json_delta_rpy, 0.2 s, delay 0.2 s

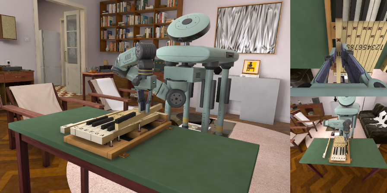R 581 76 1010, -5 -1 -100, 17 -99 0, 14. Base. Camera 1246 670 1229, -73 -66 -18, -67 74 4

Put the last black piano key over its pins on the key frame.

{"arm": {"position": {"x": 0.1, "y": -1.5, "z": -7.4}, "grip": 0.00}}
